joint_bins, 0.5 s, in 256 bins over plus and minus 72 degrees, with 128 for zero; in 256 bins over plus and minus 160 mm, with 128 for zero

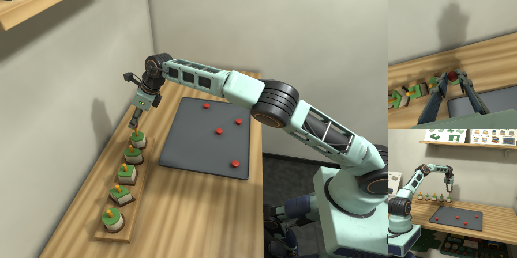R joints -4 57 -39 47 -135 -61 -30, 798 -128 993, 44 1 -90, 2 -100 0, 28. Torso joints 301. Base. Camera 454 461 1606, 13 -69 -71, -98 -20 1

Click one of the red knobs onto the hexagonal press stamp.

128 128 132 134 127 134 126 1 129 128 128 128
